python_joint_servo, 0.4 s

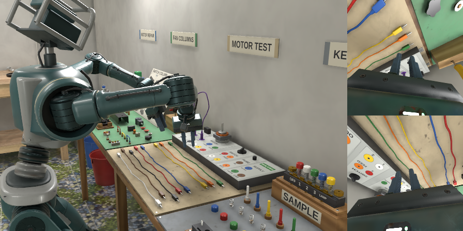R joints 100 22 -110 91 95 -58 -4, 516 -26 94, 18 23 -96, -94 34 -10, 22. L joints 105 51 -117 109 75 -61 20, 508 227 93, 36 -2 -93, 65 73 23, 22. Torso joints 361. Base. Camera -62 -1224 572, 38 89 -26, 92 -40 -1
right.servo_j([1.747, 0.387, -1.920, 1.583, 1.654, -1.005, -0.061])
right.gripper.move(0.022)
left.servo_j([1.835, 0.885, -2.037, 1.910, 1.313, -1.067, 0.345])
left.gripper.move(0.022)
torso.move(0.361)
base.move(0.000, 0.000, 0.000)

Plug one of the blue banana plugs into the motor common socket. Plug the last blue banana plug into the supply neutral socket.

right.servo_j([1.895, 0.517, -2.066, 1.805, 1.651, -1.264, -0.127])
left.servo_j([1.922, 0.751, -2.121, 1.966, 1.443, -1.328, 0.179])
